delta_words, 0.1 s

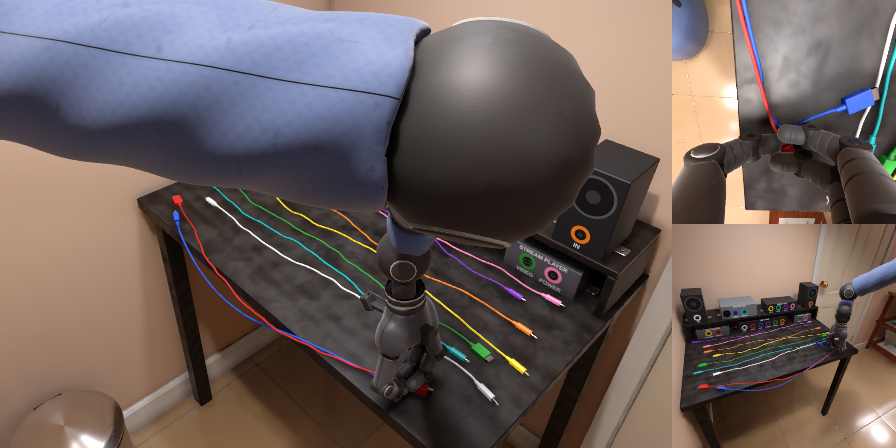R 126 763 584, 10 99 -7, 72 -3 69, 0, tips 0 -14 162, 15 2 157, -15 -5 150. Base. Camera 775, 1 60 80, 100 -1 0

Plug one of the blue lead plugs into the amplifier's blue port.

R right 0 tipaway 0 open 15t500489498i500518502m500522509 B500500500
